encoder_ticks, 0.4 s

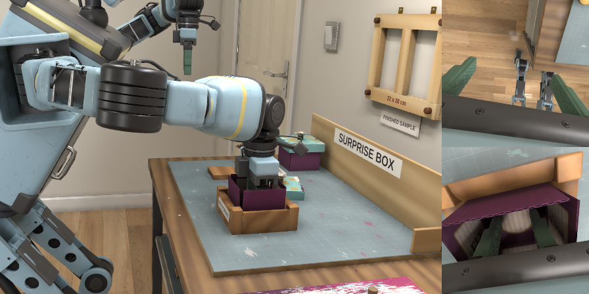R joints 127 59 -105 106 -89 80 -142, 499 -324 33, 0 0 -100, 15 -99 0, 42. L joints 152 55 -90 125 121 -101 73, 366 229 258, 0 0 -100, 0 -100 0, 110. Torso joints 366. Base. Camera 328 -1199 412, 10 96 -27, 99 -9 4
3495,2720,850,3252,1035,2957,428,42,3783,2674,1026,3467,3425,901,2876,110,366,0,0,2048

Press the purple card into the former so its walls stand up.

3480,2718,846,3248,1024,2941,430,42,3783,2673,1025,3465,3425,901,2876,110,366,0,0,2048
